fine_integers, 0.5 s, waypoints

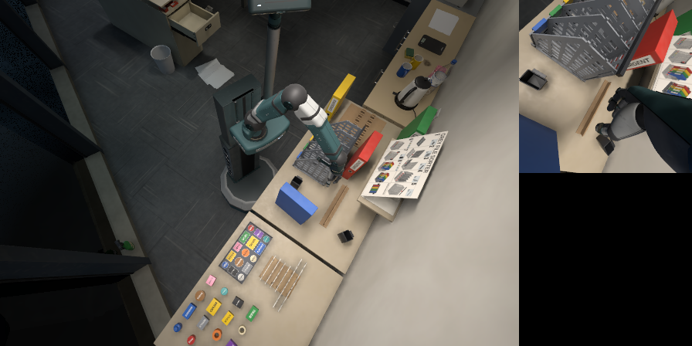R 527 151 1085, 29 -51 -81, 6 85 -52, 17, tips 16 43 124, 23 74 98, 4 76 104. Base. Camera 616 -417 2286, -28 24 -93, 59 81 3
52714,15052,108495,-289,27356,-7812,1737,1594,4271,12351,2338,7440,9809,438,7576,10408,0,0,0

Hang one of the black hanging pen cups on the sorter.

66707,12735,103076,-7289,23310,-8253,1737,1608,4188,12358,2338,7497,9806,438,7635,10404,6,1,1
